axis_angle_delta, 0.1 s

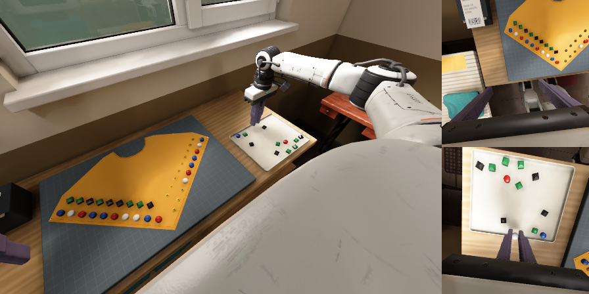R 487 -503 847, 0 0 -100, 0 100 0, 16. L 340 230 1040, 0 0 -100, 0 -100 0, 128. Base. Camera 132 -47 1323, 52 -39 -76, -60 -80 0

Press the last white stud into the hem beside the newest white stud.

right position: -0.8 3.3 2.2; rotation: 0.28 0.95 -0.10 0.1; gripper: 0.0
left position: 0.0 0.0 0.0
base: 0.0 0.0 0.0
